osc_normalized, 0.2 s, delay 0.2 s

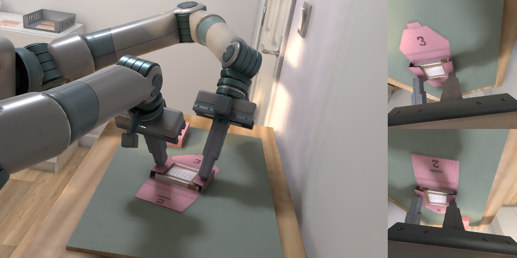R 452 241 46, -10 57 -82, -98 -18 0, 0. L 554 257 47, 11 -56 -82, 98 18 1, 0. Base. Camera 925 -502 486, -44 81 -38, 84 52 14

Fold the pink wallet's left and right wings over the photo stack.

[0.000, 0.000, 0.000, 0.000, 0.000, 0.000, 1.00, -0.030, 0.074, 0.018, -0.076, 0.028, -0.001, 0.14, 0.000, 0.000, 0.000]
